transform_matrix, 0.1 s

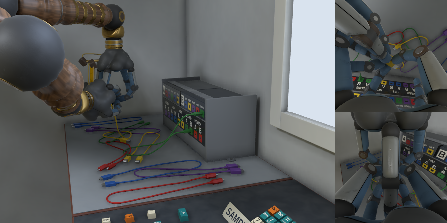R 612 118 978, 54 82 -17, 52 -49 -70, 7, tips 0 -13 179, 11 1 180, -1 14 180, -15 0 180. L 630 147 966, 0 0 -100, -83 55 0, 10, tips 0 15 163, 115 0 177, -1 -15 163, -116 0 177. Base. Camera 460 -1056 1209, 27 93 -23, 96 -29 -3
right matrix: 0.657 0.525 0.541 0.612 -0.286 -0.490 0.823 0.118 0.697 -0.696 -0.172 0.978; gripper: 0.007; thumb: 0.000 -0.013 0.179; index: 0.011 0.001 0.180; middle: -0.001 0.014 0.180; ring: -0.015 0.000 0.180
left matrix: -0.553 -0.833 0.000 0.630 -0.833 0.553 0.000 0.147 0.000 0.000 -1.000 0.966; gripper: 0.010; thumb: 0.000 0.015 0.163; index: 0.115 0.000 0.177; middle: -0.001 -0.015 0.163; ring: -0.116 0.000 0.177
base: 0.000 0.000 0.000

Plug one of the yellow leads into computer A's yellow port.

right matrix: 0.658 0.524 0.540 0.614 -0.285 -0.490 0.823 0.121 0.697 -0.696 -0.173 0.979; gripper: 0.000; thumb: 0.000 -0.007 0.178; index: 0.006 0.000 0.179; middle: 0.000 0.010 0.179; ring: -0.011 0.000 0.178
left matrix: -0.553 -0.833 0.000 0.630 -0.833 0.553 -0.001 0.146 0.001 0.000 -1.000 0.968; gripper: 0.000; thumb: 0.000 0.011 0.160; middle: 0.000 -0.009 0.159
